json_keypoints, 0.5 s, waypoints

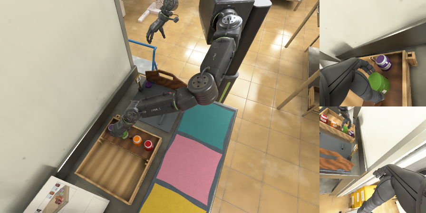R 378 -29 223, 0 0 -100, 92 39 0, 81, tips 13 -10 103, 18 89 104, 3 90 105, -11 90 102, -24 88 86. L 584 497 78, -1 0 -100, -96 -29 1, 54, tips 13 -6 105, 20 -72 106, 5 -72 105, -8 -34 53, -18 -34 48. Base. Camera 381 839 857, 0 -53 -85, -100 5 -3
{"right": {"points": [378.1, -28.5, 342.6, 332.0, -48.5, 222.6, 424.6, -9.2, 222.6], "thumb": [12.5, -10.4, 103.3], "index": [17.7, 89.0, 104.3], "middle": [3.3, 89.6, 105.3], "ring": [-10.5, 89.9, 102.2], "little": [-23.7, 87.9, 85.8]}, "left": {"points": [585.1, 496.6, 198.1, 548.8, 485.9, 78.4, 619.4, 507.6, 77.8], "thumb": [12.7, -5.8, 104.7], "index": [20.5, -72.3, 105.6], "middle": [4.8, -72.2, 105.5], "ring": [-8.1, -33.9, 52.9], "little": [-18.2, -33.5, 47.6]}, "base": [0.0, 0.0, 0.000]}

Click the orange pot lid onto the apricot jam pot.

{"right": {"points": [378.3, -28.4, 342.4, 332.1, -48.3, 222.4, 424.8, -9.1, 222.5]}, "left": {"points": [583.9, 495.3, 206.8, 546.4, 484.2, 87.1, 619.5, 506.6, 86.5], "thumb": [12.7, -4.5, 104.7], "index": [20.3, -74.5, 105.6], "middle": [4.9, -74.4, 105.5], "ring": [-8.1, -33.8, 55.1], "little": [-17.3, -33.3, 50.1]}}
